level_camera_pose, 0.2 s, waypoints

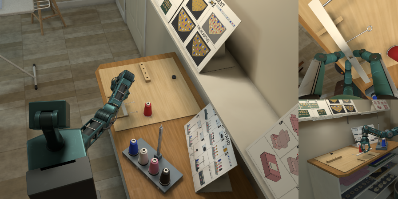R -128 1365 1243, 0 100 0, 73 0 -69, 23, tips 0 -19 151, 20 11 152, -16 9 150. Base. Camera 1440, 3 74 67, 100 -4 0
R468841561500600500573500431023t500500500i500500500m500500500 B500500500

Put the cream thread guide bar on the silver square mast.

R468837560501600500570499429009t500505498i487493494m507496496
